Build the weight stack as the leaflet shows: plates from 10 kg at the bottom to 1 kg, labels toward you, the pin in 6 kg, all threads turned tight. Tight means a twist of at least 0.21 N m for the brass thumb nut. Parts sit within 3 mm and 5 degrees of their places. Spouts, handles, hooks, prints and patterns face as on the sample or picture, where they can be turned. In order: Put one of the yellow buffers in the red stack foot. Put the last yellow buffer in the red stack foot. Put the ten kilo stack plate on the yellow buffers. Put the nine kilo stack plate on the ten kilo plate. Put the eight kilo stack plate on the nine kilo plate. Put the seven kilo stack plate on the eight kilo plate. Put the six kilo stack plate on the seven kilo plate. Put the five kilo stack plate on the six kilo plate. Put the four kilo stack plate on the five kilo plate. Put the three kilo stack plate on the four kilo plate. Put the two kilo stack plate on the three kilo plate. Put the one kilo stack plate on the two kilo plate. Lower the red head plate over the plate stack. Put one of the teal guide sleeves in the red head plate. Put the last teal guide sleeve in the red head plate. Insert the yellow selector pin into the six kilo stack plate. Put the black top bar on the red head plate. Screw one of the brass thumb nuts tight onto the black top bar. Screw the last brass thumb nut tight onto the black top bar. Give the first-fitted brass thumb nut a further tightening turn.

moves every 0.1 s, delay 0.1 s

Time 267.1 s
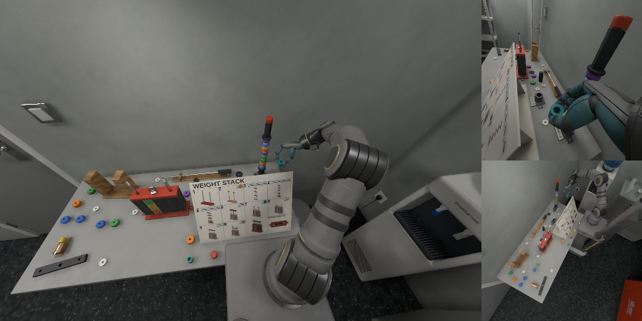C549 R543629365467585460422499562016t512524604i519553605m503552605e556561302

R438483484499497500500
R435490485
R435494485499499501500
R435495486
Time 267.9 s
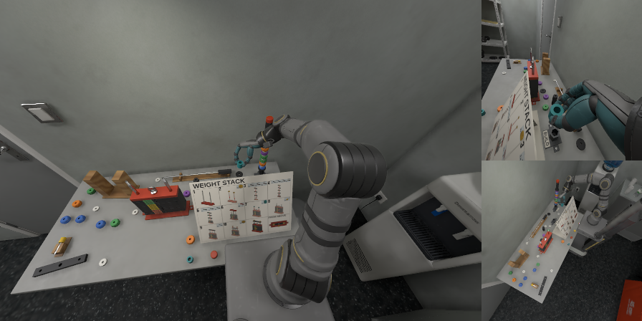C549 R494620354470585457418500557016t512524604i519553605m503552605e539550290

R435494486499500501500
R436495485
R435495486499499501500
R435495487500499500500
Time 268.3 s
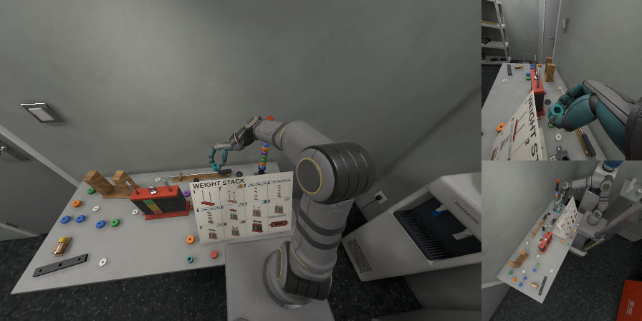C549 R470618349469584456418500557016t513524605i517553606m504552605e534550290

R434496489500499500500
R434497490
R434498491501499500500
R436499493501499500500
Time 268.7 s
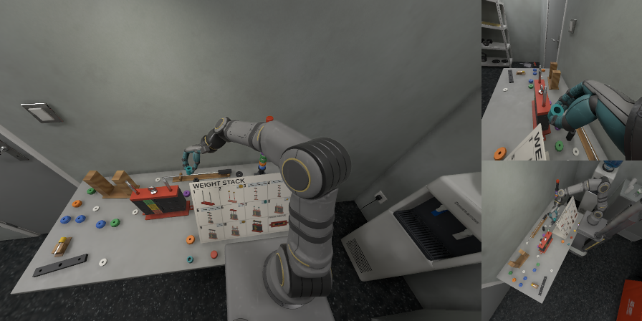C549 R449617345471584455417501555016t513524605i517553606m504552605e529552294

R445501495501498500500
R457504497
R474506499
R487506499
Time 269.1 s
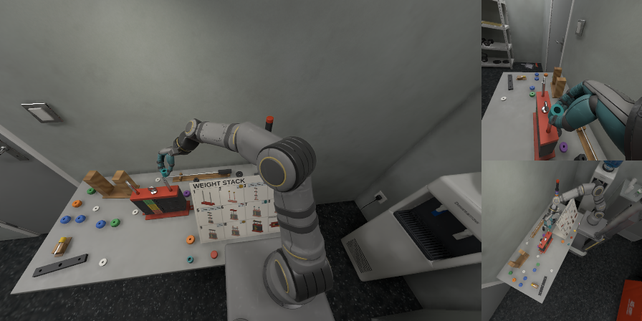C549 R428617343472585455416501554016t513524605i517553606m504552605e520557301

R496504500
hold
hold
hold
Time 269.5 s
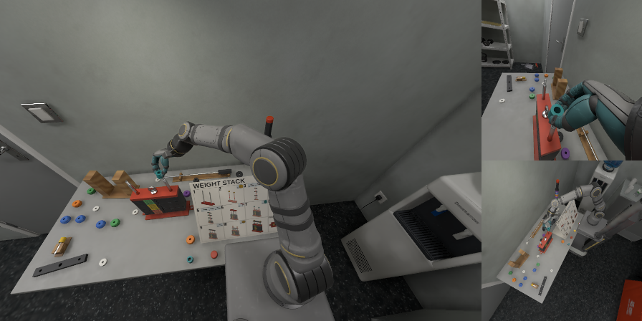C549 R424619343472585455416500554016t513524605i517553606m504552605e518559302

hold
hold
hold
R502499501
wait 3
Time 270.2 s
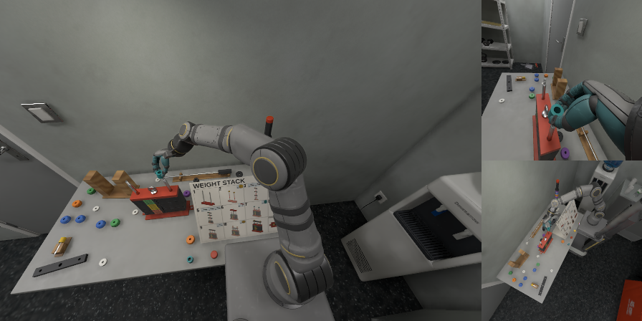C549 R425619343472585455416500554016t513524605i517553606m504552605e518559302

R501502500503500500500
R501506501506500500500
R501511500506500499500
R502515500504500500500
R502519500502500500500
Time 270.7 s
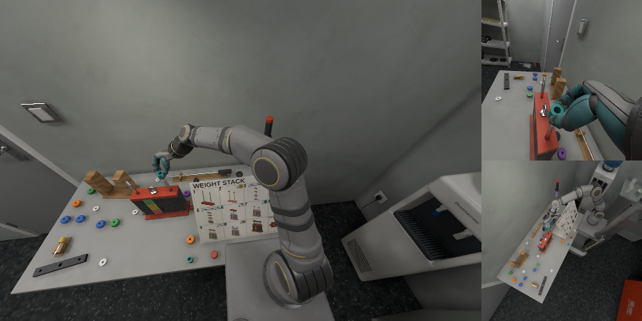C549 R425622343472587460416498554016t513524605i517553606m504552605e518559302

R501521501
R501526500
R501530500
R501537500
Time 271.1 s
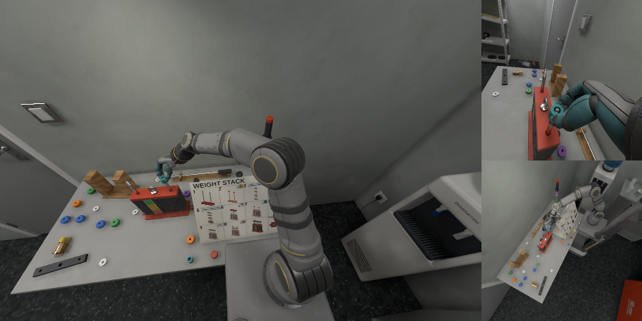C549 R425630343472588461416497554016t513523605i517553606m504552605e518561305

R501541500
R501535501
R501525501
R501512500
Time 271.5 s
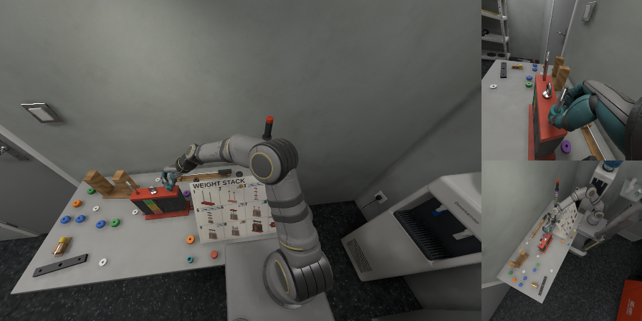C549 R425643343472588461416497554016t513523605i517553606m504552606e517566310

R501505500
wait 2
R501500500t500510498i500493498m500497499
R501499500t500503499i500497499m500499499
R501498500t500499500i500501500m500501500
R501496501t500499500i500501500m500502500
